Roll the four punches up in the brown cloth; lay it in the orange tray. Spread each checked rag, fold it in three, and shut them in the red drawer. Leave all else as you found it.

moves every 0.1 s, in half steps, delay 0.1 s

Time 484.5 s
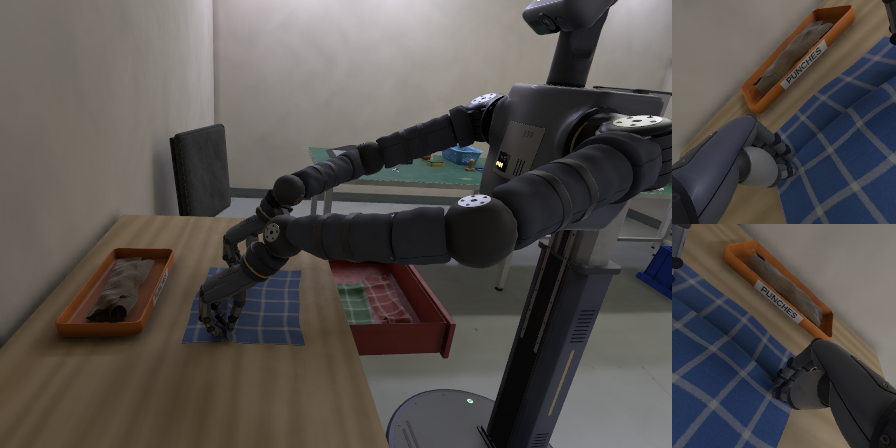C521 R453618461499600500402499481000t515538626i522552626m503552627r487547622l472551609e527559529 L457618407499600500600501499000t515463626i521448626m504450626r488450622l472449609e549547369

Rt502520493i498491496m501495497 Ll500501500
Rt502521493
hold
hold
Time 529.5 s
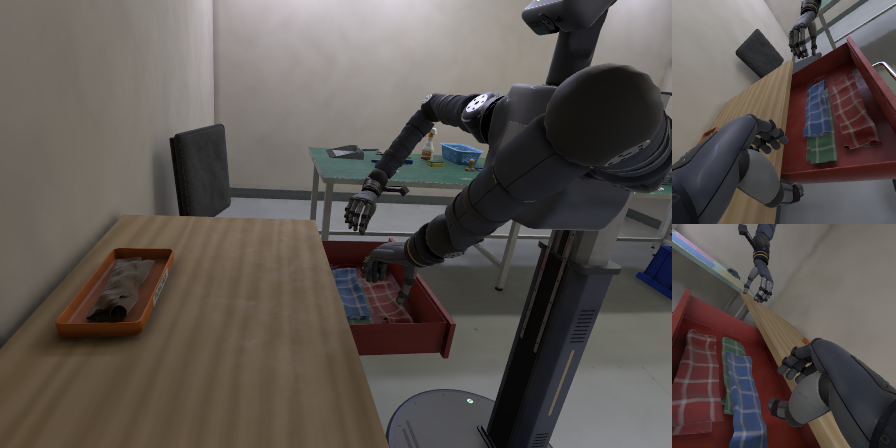C521 R529613531480584450470446421039t515520624i521574625m504574625r487575622l473577609e586524598 L537605432492598515551517416058t515490624i521417625m504417625r487416621l472414609e563507347

R536490511484522508500
R538492509484522510500
R542494507484522510500
R544496507486522510500 L500500500
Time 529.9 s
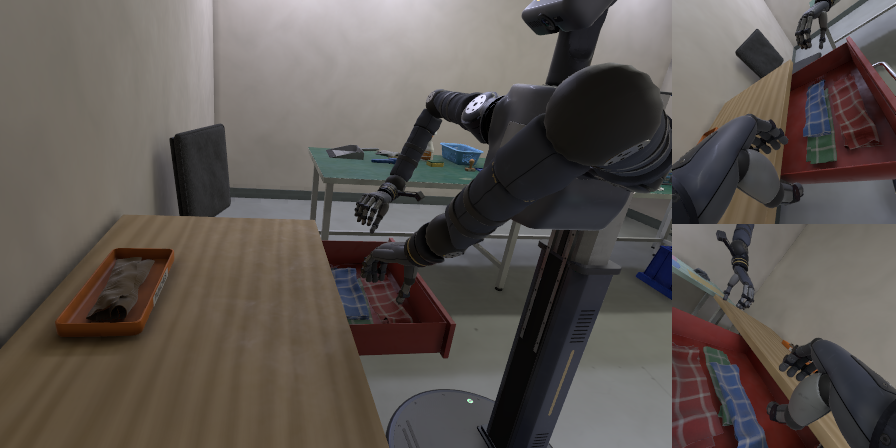C521 R537610533466575444461434435045t515517624i521577625m504577625r487578622l473579609e589521598 L537605432492599515551517416058t515490624i521417625m504417625r487416621l472414609e563507347

R544498507488524510500
R546502505490524508500
R550502503490524508500
R552502501492524510500
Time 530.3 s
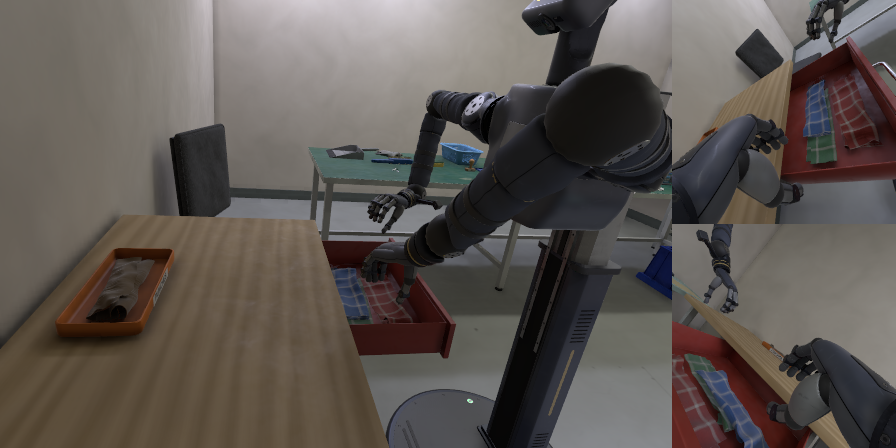C521 R546609535451567444455426450045t515517624i521577625m504577625r487578622l473579609e589522598 L537605432491599515551517416058t515490624i521417625m504417625r487416621l472414609e563507347

R558506496492526510500
R566512486492528508500
R573516476494528508500
R575518468496528508500
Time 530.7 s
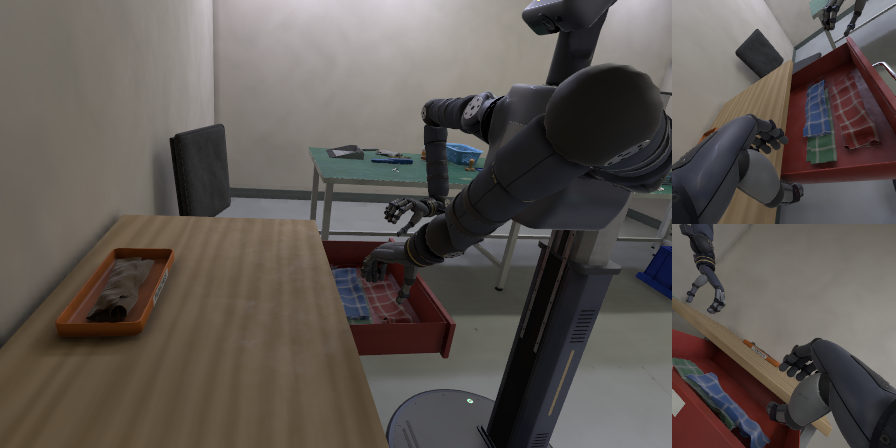C521 R558610534436560452452420464045t515517624i521577625m504577625r487578622l473579609e586531598 L537605432491599515551517416058t515490624i521417625m504417625r487416621l472414609e563507347

R573520462496528508500e507604476
R565524462498526506500e527600473
R557526462498522504500e541586473
R549530459498520504500e549578471
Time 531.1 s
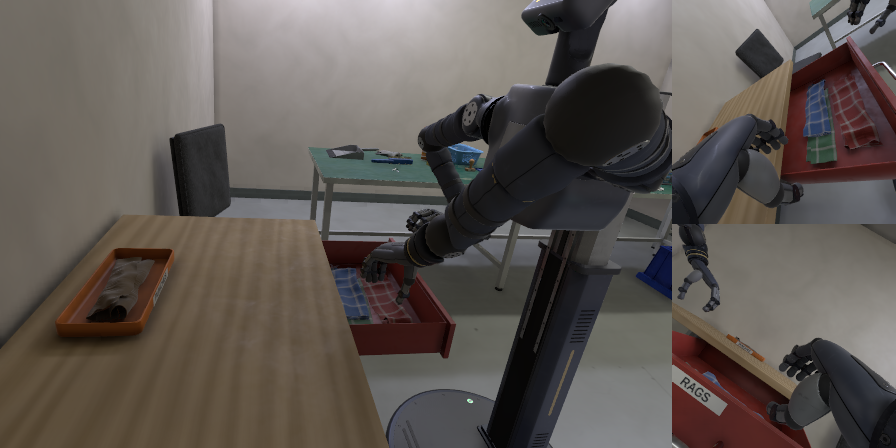C521 R572614528425555463450417476045t515517624i521577625m504577625r487578622l473579609e587552593 L537605432492599515551517416058t515490624i521417625m504417625r487416621l472414609e563507347

R545536459500518502500e557572468
R541542459500516502500e561564464
R535546459500514500500e565556462
R525548463500512500500e563546464
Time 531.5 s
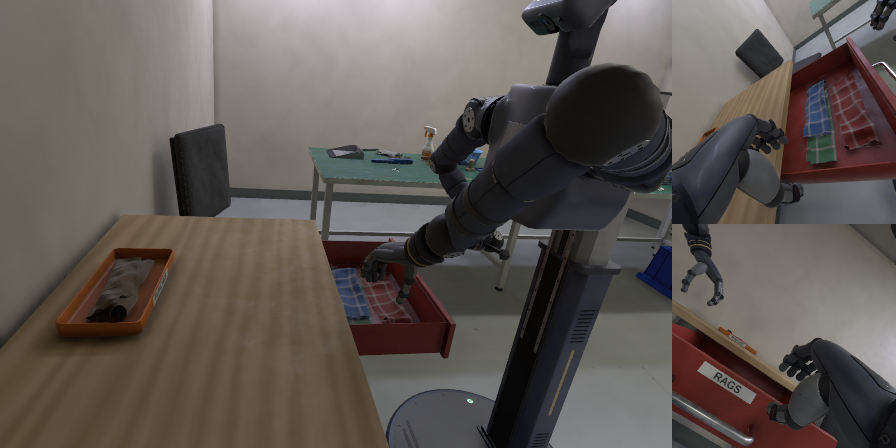C521 R582621520419553474449415484045t515517624i521577625m504577625r487578622l473579609e599568585 L537605432492599515551517416058t515490624i521417625m504417625r487416621l472414609e563507347

R517548468500510500500e557538466
R507548472500508500500e549534465
R501546476500508498500e541528467
R497542480500506498500e535522469
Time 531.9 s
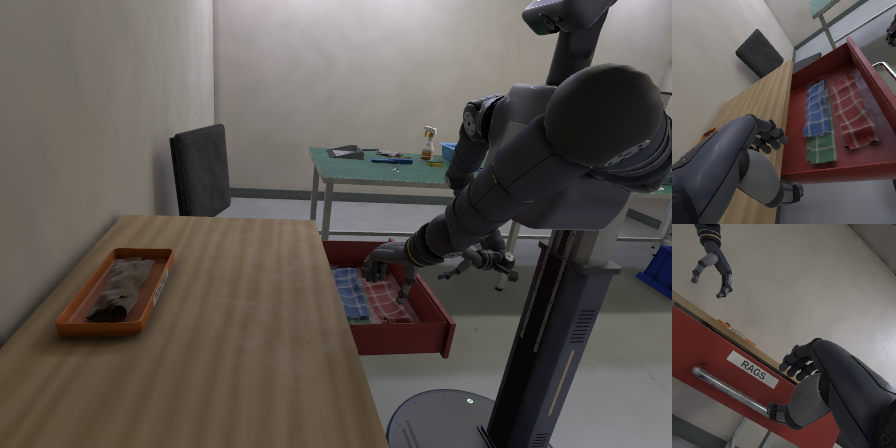C521 R587631512417552482449415489045t515517624i521577625m504577625r487578622l473579609e612578577 L537605432491598515551517416058t515490624i521417625m504417625r487416621l472414609e563507347

R494536486500504500500e531516475
R490530490e525510481
R484524492e516508486
R480520493500502498500
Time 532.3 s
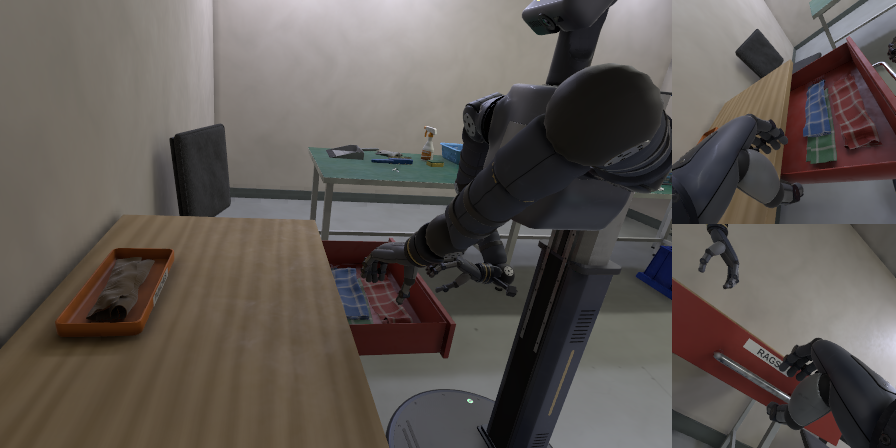C521 R586641508416552485448415491045t515517624i521577625m504577625r487578622l473579609e618582571 L537605432492599515551517416058t515490624i521417625m504417625r487416621l472414609e563507347

R474516495
R468512493
R474508495
R486504498
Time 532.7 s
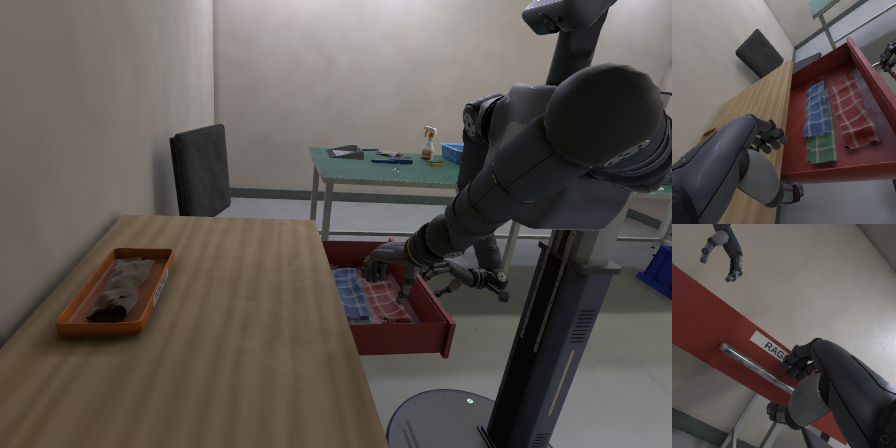C521 R580645507416553486448415491045t515517624i521577625m504577625r487578622l473579609e618583569 L537605432491599515551517416058t515490624i521417625m504417625r487416621l472414609e563507347

hold
hold
hold
Rt500506500i500496500m500495500r500495500l500494500
hold
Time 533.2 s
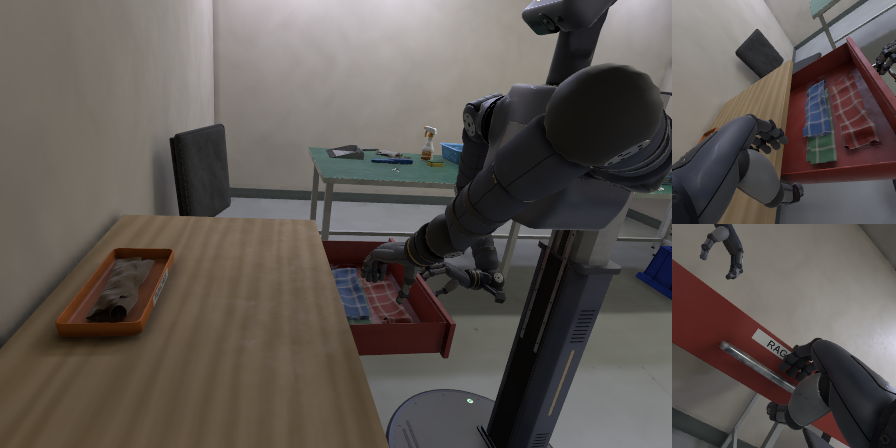C521 R578645507416553486448415491045t515517624i521577625m504577625r487578622l473579609e617584569 L537605432491599515551517416058t515490624i521417625m504417625r487416621l472414609e563507347

Ri500496500m500495500r500495500l500494500
Rt500504500i500496500m500495500r500495500l500495500
Rt500504500i500496500m500495500r500495500l500495500
Ri500496500m500495500r500495500l500495500
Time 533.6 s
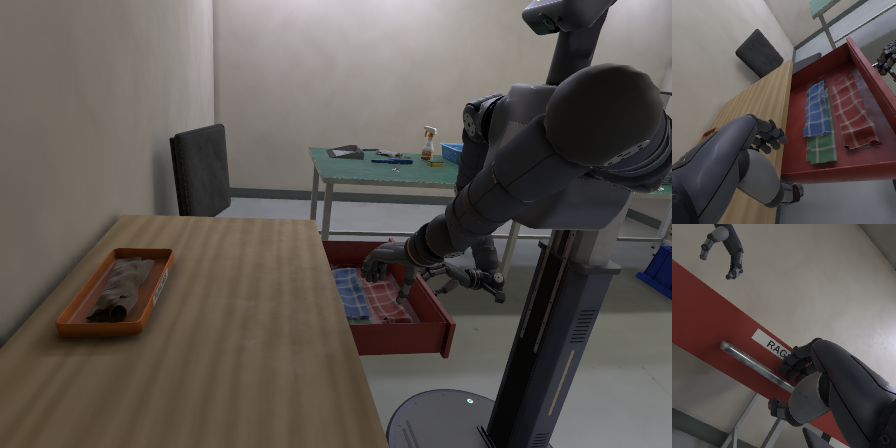C521 R578645507416553486448415491034t515523624i521573625m504571625r487572622l473572609e617584569 L537605432491599515551517416058t515490624i521417625m504417625r487416621l472414609e563507347

Rt500504500i500496500m500495500r500495500l500495500
Rt500504500i500496500m500495500r500495500l500495500
Rt500504500i500496500m500495500r500495500l500496500
Rt500504500i500496500m500495500r500495500l500496500
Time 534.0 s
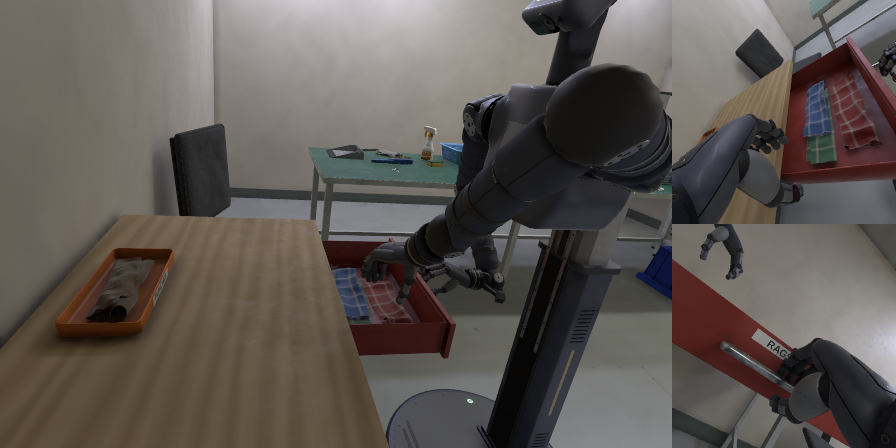C521 R578645507416553486448415491024t515527624i521567625m504565625r487566622l473566609e617584569 L537605432491599515551517416058t515490624i521417625m504417625r487416621l472414609e563507347

Rt500504500i500496500m500495500r500495500l500496500
Rt500504500i500496500m500495500r500495500l500496500
Rt500505500i500496500m500495500r501500500l500496500
Rt500505500i500496500m500500499l500496500
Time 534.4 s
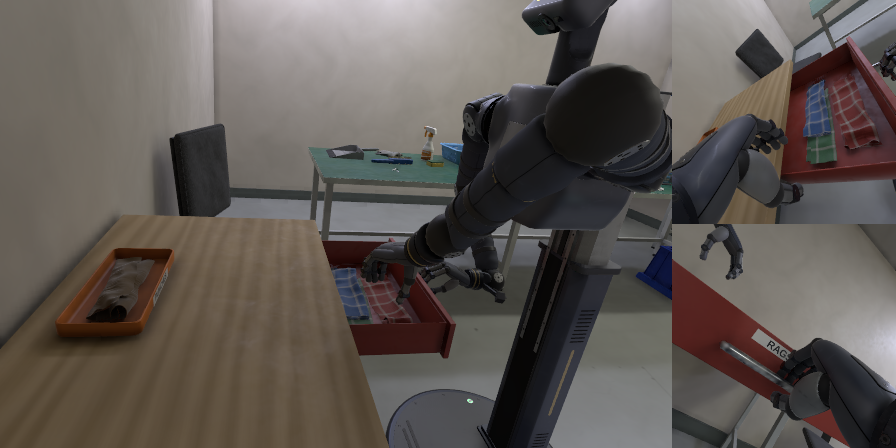C521 R578645507416553486448415491014t515532624i521563625m504560626r487561622l473561609e617584569 L537605432491599515551517416058t515490624i521417625m504417625r487416621l472414609e563507347

Rt500505500i500496500m500501499l500496500
Rt500505500i500496500l500496500
Rt500505500i501500500l500501500
Rt500505500i500501500l500501500
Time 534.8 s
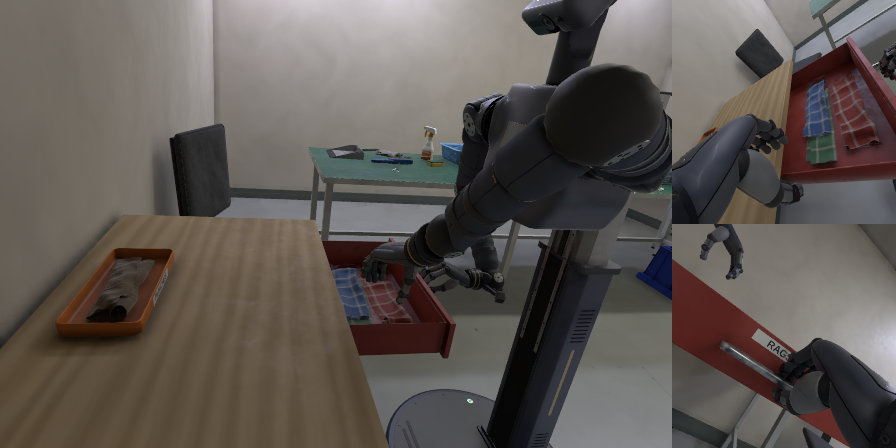C521 R578645507416553486448415491007t515538625i521559626m504560625r488562622l473557609e617584569 L537605432492599515551517416058t515490624i521417625m504417625r487416621l472414609e563507347

Rt500503499i500497499m500499500r500499499l500499500
Rt501512495i499490497m501496499r500497499l500499500
Rt502520490i499485495m501493497r500496499l500498499
Rt502523489i499485495m501493497l500497499
Rl500498499
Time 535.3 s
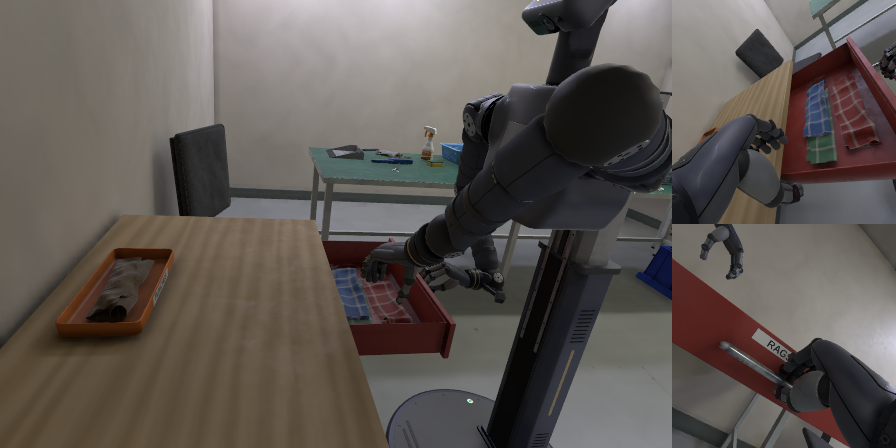C521 R578645507416553486448415491003t516541624i521558625m504559625r488561622l473557609e617584569 L537605432492599515551517416058t515490624i521417625m504417625r487416621l472414609e563507347

Rm500495498r500497499
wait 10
R500498500
R498498500
R492498498
R484498498
R476498495
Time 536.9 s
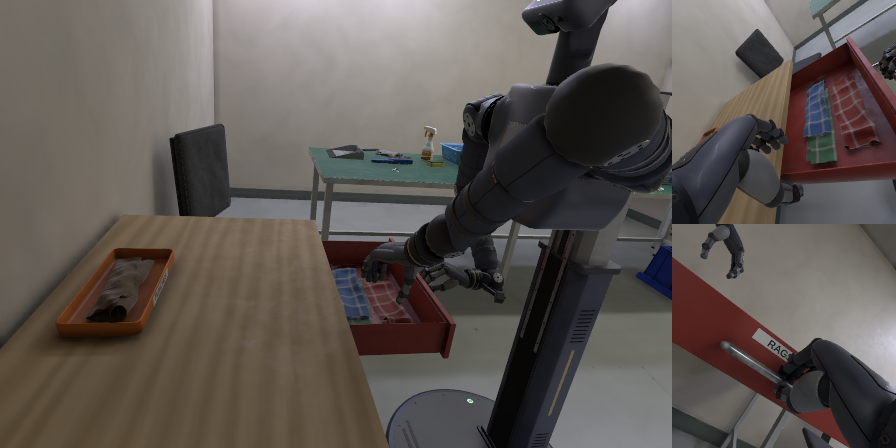C521 R578645507416553486448415491000t516541623i521556625m504557624r488560621l473557609e617584569 L537605432491599515551517416058t515490624i521417625m504417625r487416621l472414609e563507347

R470498495
R466498495
R462498495
R456498493
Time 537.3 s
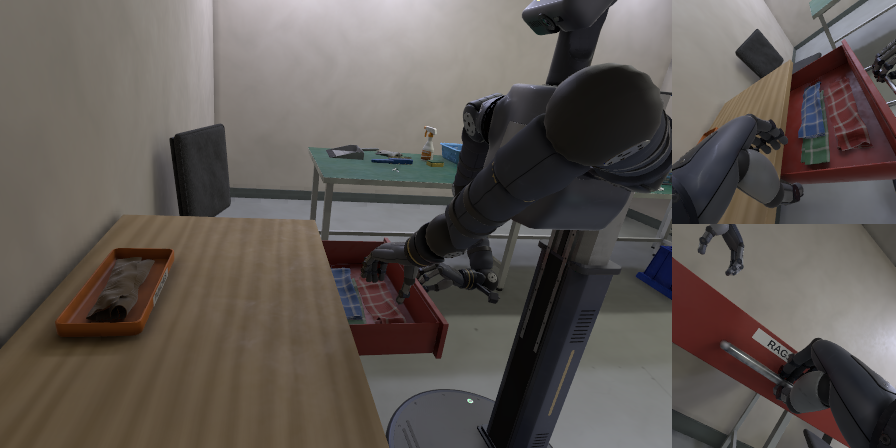C521 R573645506416553486447415491000t515541624i521555625m504557624r488559621l472557608e615584569 L537605432491599515551517416058t515490624i521417625m504417625r487416621l472414609e563507347

R452498493e474504501
R448498493
R446498493
R442498492
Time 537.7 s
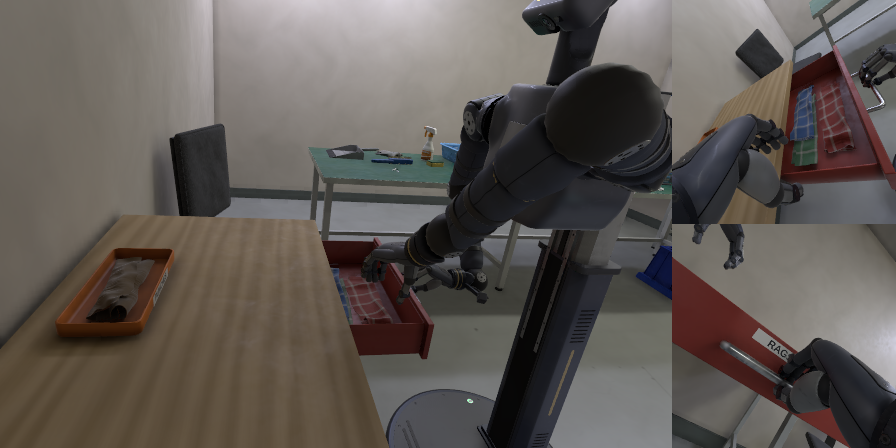C521 R563645504416553486447415491000t515541624i521555625m504557624r488559621l473557608e611585570 L537605432491599515551517416058t515490624i521417625m504417625r487416621l472414609e563507347

R442498492
R440498492
R438498490
R438498490
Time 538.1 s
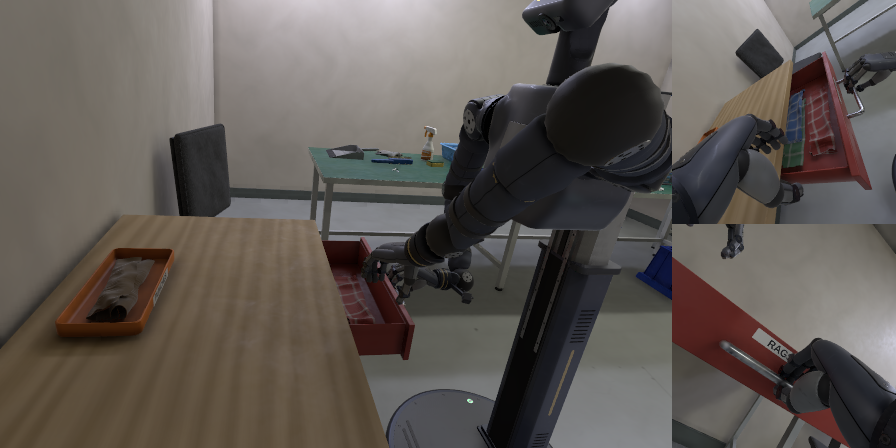C521 R552645502416553486448415491000t516541623i521555625m504556624r488559621l473557608e607586569 L537605432491598515551517416058t515490624i521417625m504417625r487416621l472414609e563507347

R438498492e468506495
R438498492e466506495
R440498492
R442498492
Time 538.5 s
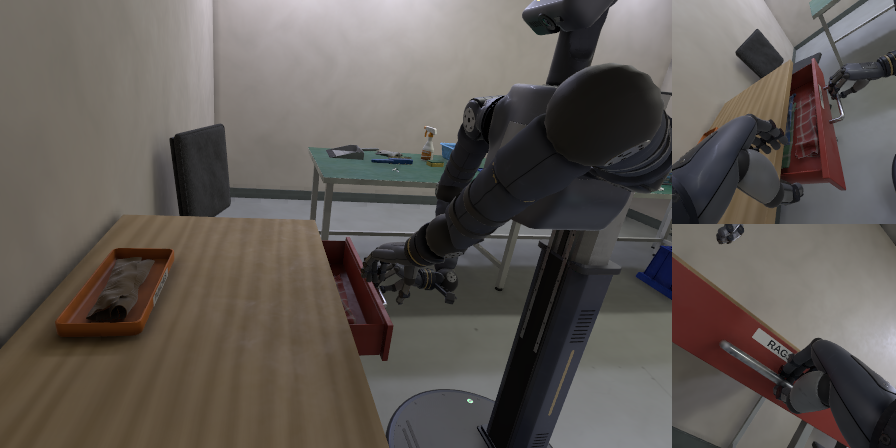C521 R539645500416553486448415491000t516541623i521555625m504556624r488559621l473557608e601587568 L537605432491598515551517416058t515490624i521417625m504417625r487416621l472414609e563507347

R444498494
R448498495
R450498495
R454498495
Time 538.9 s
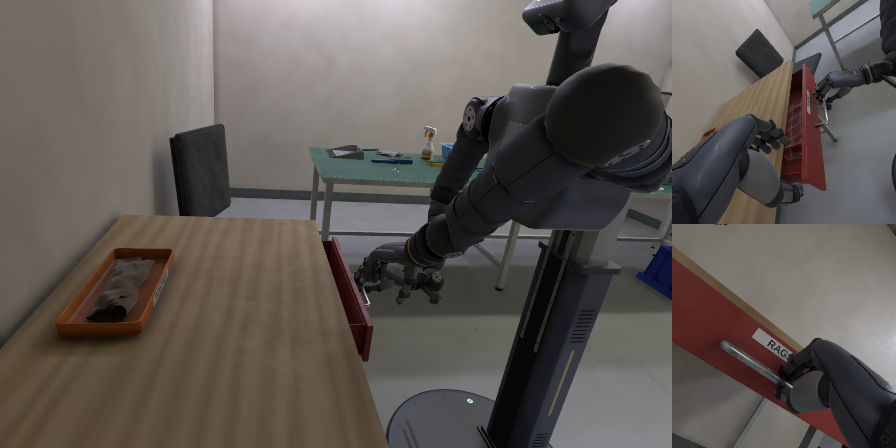C521 R528645498416553486448415491000t516541623i521555625m504556624r488559621l473557608e596588566 L537605432491598515551517416058t515490624i521417625m504417625r487416621l472414609e563507347

R458498497
R462498497
R466498497
R472498499e480500497
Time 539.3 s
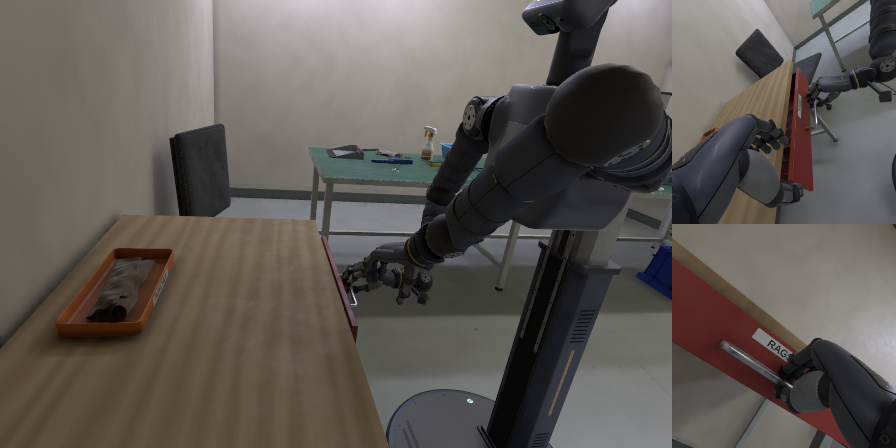C521 R520645497416553486448415491000t516541623i521555625m504556624r488559621l473557608e593590564 L537605432491598515551517416058t515490624i521417625m504417625r487416621l472414609e563507347

R478498499
R484498502
R490498502
hold
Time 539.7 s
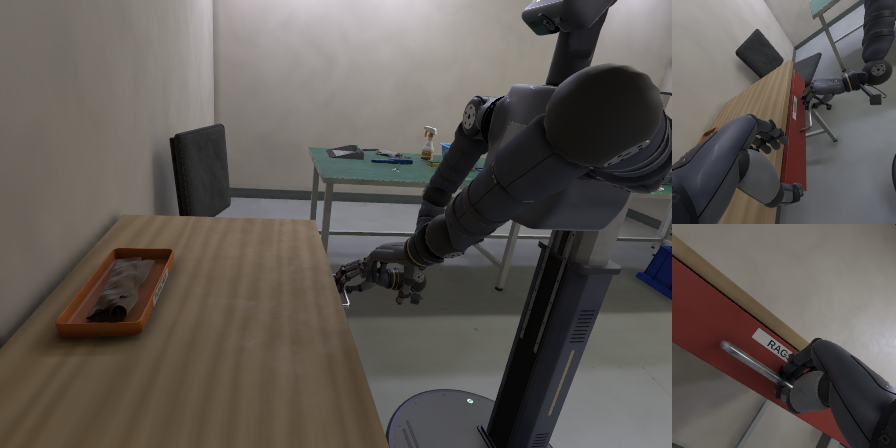C521 R516645496416553486448415491000t516541623i521555625m504556624r488559621l473557608e590590563 L537605432492599515551517416058t515490624i521417625m504417625r487416621l472414609e563507347

hold
hold
R498498502i499488495m500497499r501497499l500499500
R496498502
R494498502
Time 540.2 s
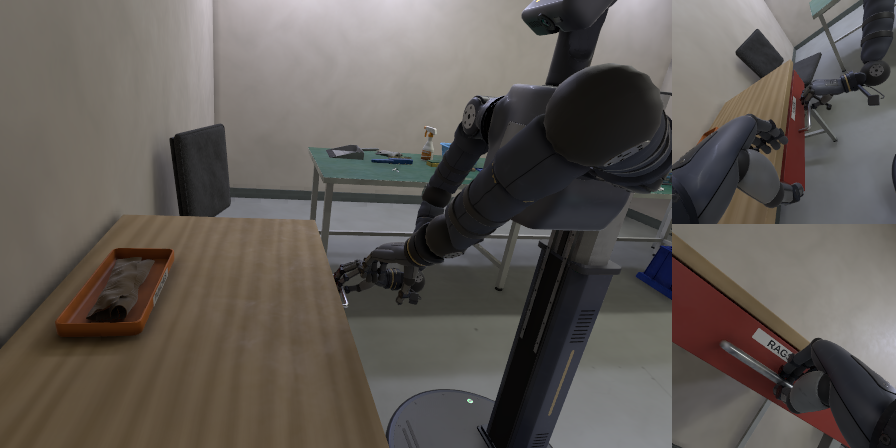C521 R515645496416553486448415491000t516541623i521555625m504557624r488559621l473557608e590590563 L537605432492599515551517416058t515490624i521417625m504417625r487416621l472414609e563507347

R494498502
R496498502
R496498502
R496498502
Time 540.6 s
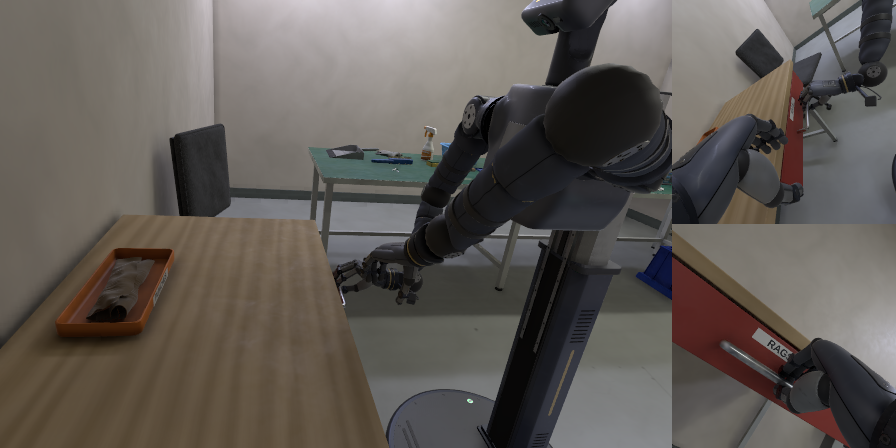C521 R513645496416553486447415491000t516542623i521556625m504557625r488560621l473557609e589590563 L537605432492598515551517416058t515490624i521417625m504417625r487416621l472414609e563507347

R494498502
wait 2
Rt502516494i499491497m500498499r500498499 Lt500504500i500496500m500496500r500496501l500496500
Rt501506498i500497499m500499500r500499500l500499500 Lt500506500i500494500m500494500r500494501l501497500
Rt500499500i500501500m500501500r500501500l500501500 Ll501498500
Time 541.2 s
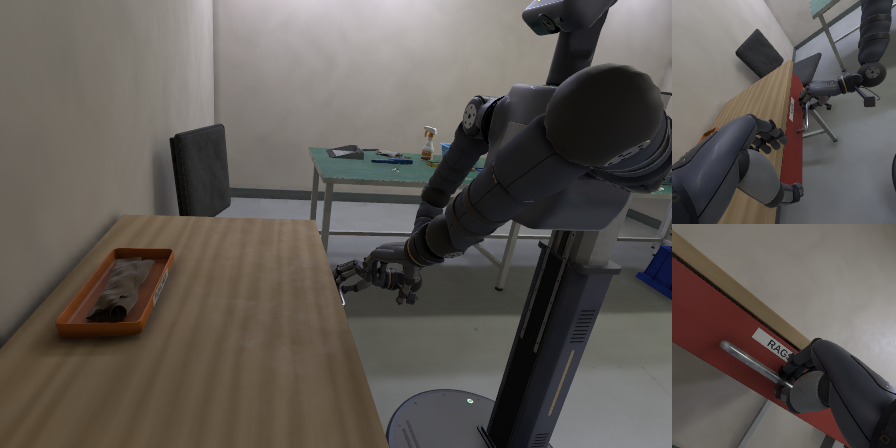C521 R513645496416553486447415491000t516541623i521555625m504556625r488559621l473557609e589590562 L537605432491598515551517416059t515490624i521416625m504416625r487416621l472413609e563507347

Rt500498500i500502500m500502500r500502500l500503500 Ll500498499
Rt500498500i500503500m500504500r500504500
Rt500497500i500505500m500505500r500505500l500503500
Rt499486500i500512500m500512500r500512500l499512500
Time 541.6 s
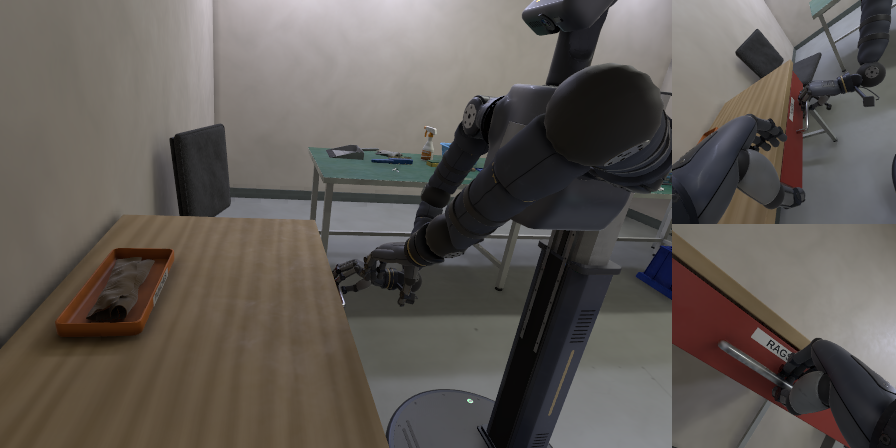C521 R513645496416553486448415491005t516538624i521557625m504558625r488561621l473559609e589590563 L537605432491599515551517416069t515495625i521411625m504411625r487411622l473411609e563507347

Rt499477500i500518500m500519500r500519500l500515501
Rt499472500i500522501m500523501r500524500l497525501
Rt500478500i500521500r500516501l499519500
Rm500512500r499509500l501512499
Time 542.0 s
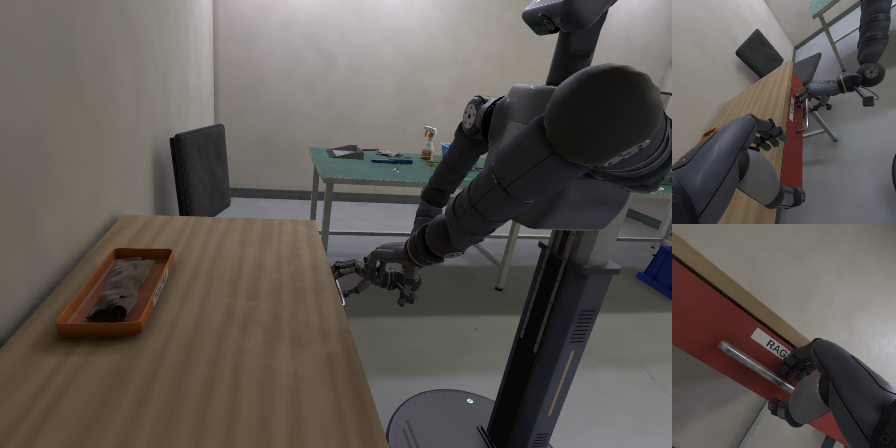C521 R512645496416553486448415491044t515518624i521575626m504577625r488580622l472576610e589590563 L537605432491599515551517416069t515496625i521411625m504411625r487410622l473412609e563507347

Rt500494500l502504499
hold
Ri500503500r500501500l500501500
R500500500l500501500
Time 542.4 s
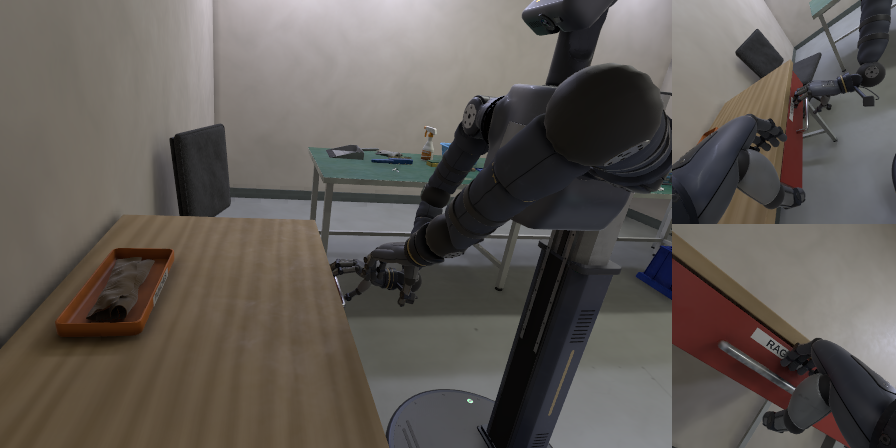C521 R513645496416553486448415491069t515504624i521588625m504589625r487589622l473589609e589590563 L537605432491599515551517416069t515496625i521411625m504411625r487410622l473412609e563507347

Ri499503500l499502500
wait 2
R500500500
Rl500502499
hold
R502500500i500502500
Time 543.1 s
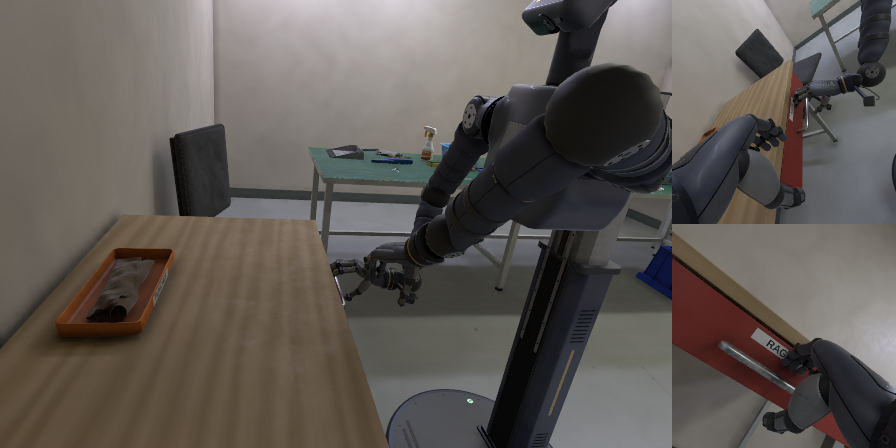C521 R513645496416553486448415491070t515504624i521589625m504589625r488590622l473589609e589590563 L537605432491599515551517416069t515496625i521411625m504411625r487410622l473412609e563507347

hold
R506498500 L500500498500498502500
R510494502i501499500 L502500494502496502500
R516488504 L504498488504494502500
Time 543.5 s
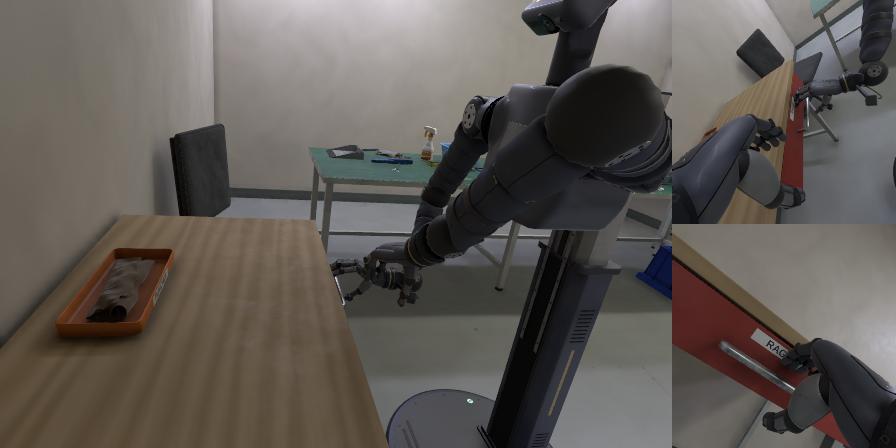C521 R514645496416553486448415491071t515504624i521591625m504589625r488590622l473588609e589590563 L537605431491598515552518416069t515496625i521411625m504411625r487410622l473412609e563507347

R524484505 L506496484504490502500
R528484505i500499500 L509496480506488504500e539526463
R526484505 L511496476506486506500e553538453
R528482509 L511496468508484506500e571546446
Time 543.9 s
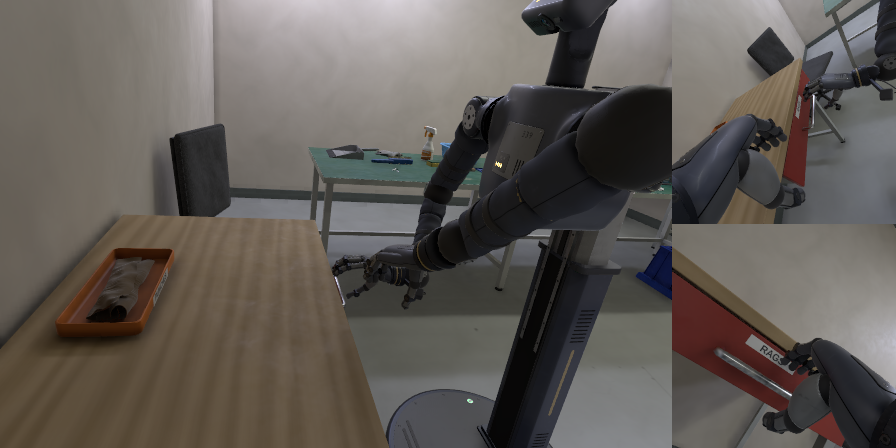C521 R518642497416553486448415491070t515504624i521590625m504589625r488590622l473588609e592588566 L538604429488598518557521420069t515496625i521411625m504411625r487410622l473412609e569510341

R532480511 L513496462512482508500
R534478513 L515496458514482510500
R532478517 L517496458512482512500e609556457
R532478519 L517496458512480512500e613554467
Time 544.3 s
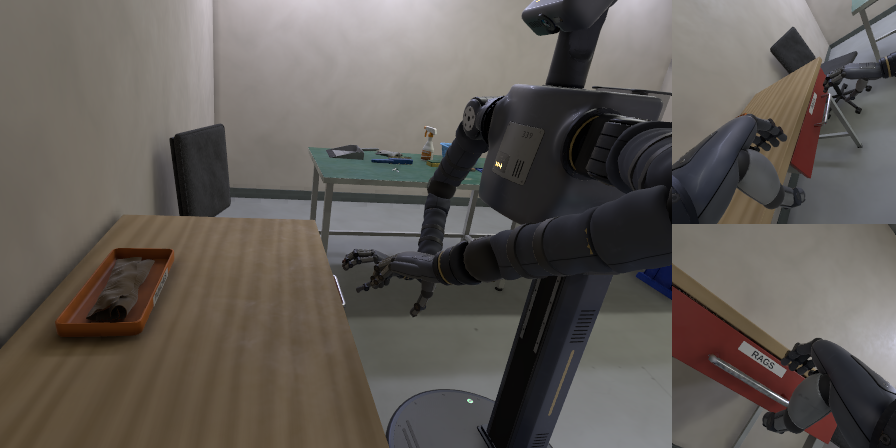C521 R525638499417553486447415491070t515504624i521589625m504589625r488590622l473588609e595585570 L540603421479595523565531430069t515496625i521411625m504411625r487410622l473412609e588521329

R531476521500498500500 L517496456512480510500e611542477
R533474525 L519496455510480512500
R533474529500496498500 L521498453510480512500
R533474533500496498500 L521498453510478512500
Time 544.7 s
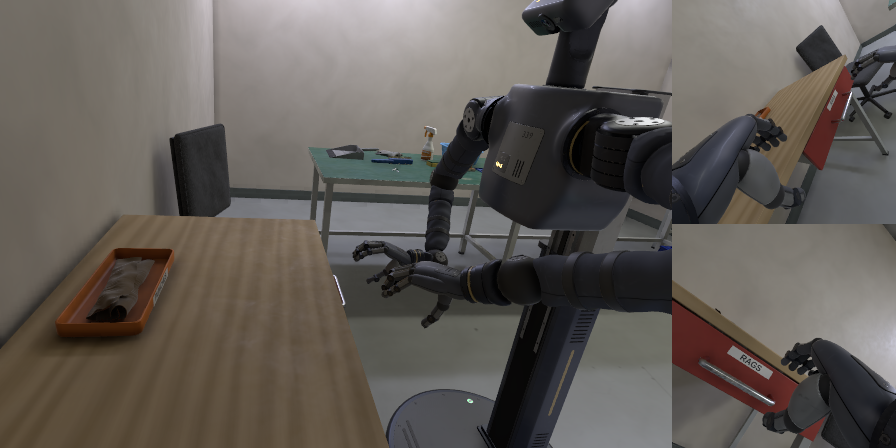C521 R532632504417553485447415491070t515504624i521589625m504589625r488590622l473588609e597580576 L544602411467591526571542444069t515496625i521411625m504411625r487410622l473412609e611530324

R533472537500496498500 L523500453510478514500
R535470539500494498500 L525498453508478516500
R533472539500494498500 L525498455508480514500
R519482525500496498500 L517498472506488510500
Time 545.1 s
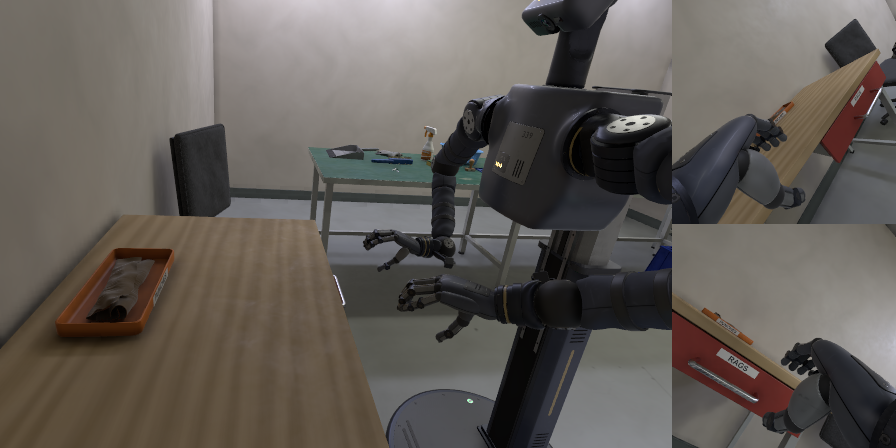C521 R540626513419555482446417488070t515504624i521589625m504589625r488590622l473588609e599569585 L549601399451584525574555461069t515496625i521411625m504411625r487410622l473412609e626529324

hold
hold
hold
hold
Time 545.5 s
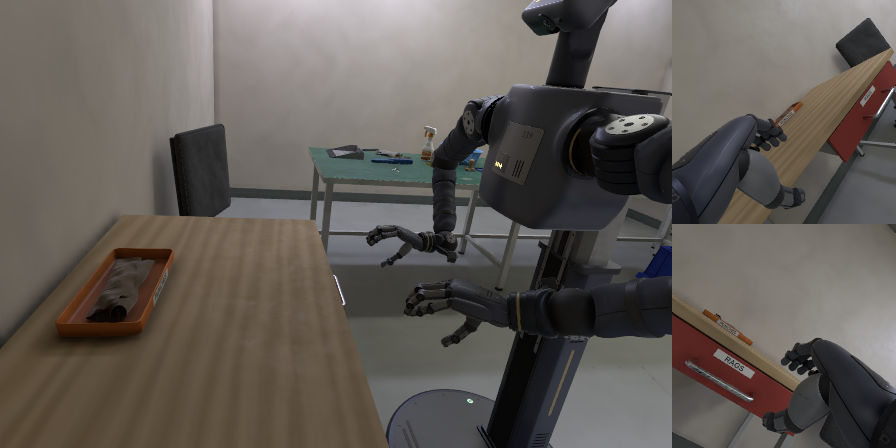C521 R542624515419556481445417487070t515504624i521589625m504589625r488590622l473588609e598565587 L550601397448582525574558465069t515496625i521411625m504411625r487410622l473412609e629528324

hold
hold
R500500500
L500500502
hold
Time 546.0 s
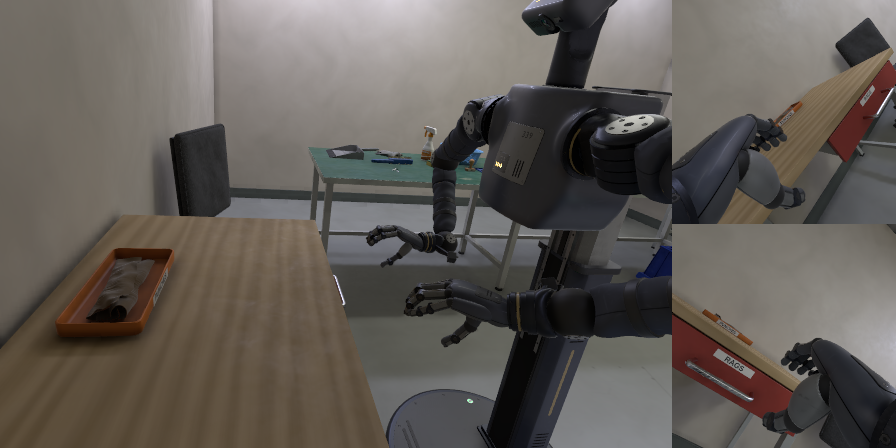C521 R542624515419556481446417487070t515504624i521589625m504589625r488590622l473588609e598565587 L550601397448582525574558464069t515496625i521411625m504411625r487410622l473412609e629528324

hold
hold
hold
hold
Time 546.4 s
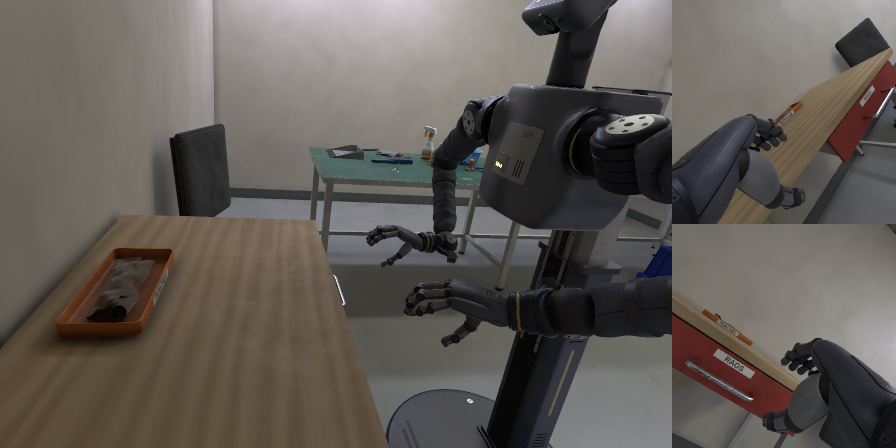C521 R542624515419556481446417487070t515504624i521589625m504589625r488590622l473588609e598565587 L550601397448582525574558464069t515496625i521411625m504411625r487410622l473412609e629528324

hold
hold
hold
hold
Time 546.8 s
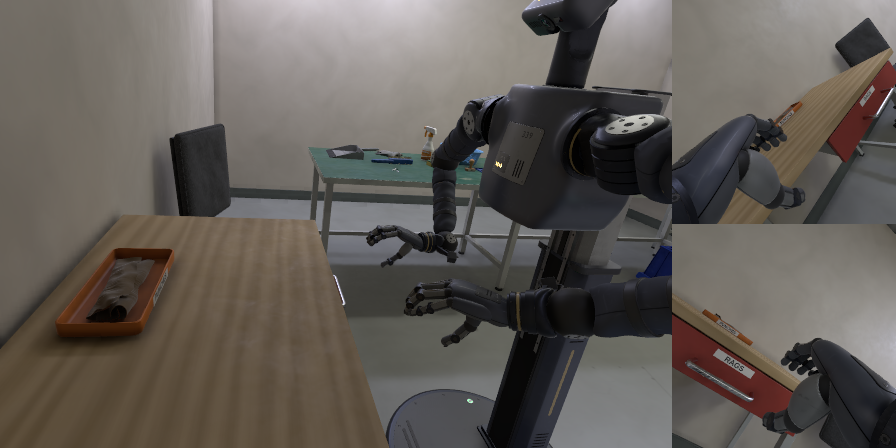C521 R542624515419556481445417487070t515504624i521589625m504589625r488590622l473588609e598565587 L550601397448582525574558464069t515496625i521411625m504411625r487410622l473412609e629528324

done
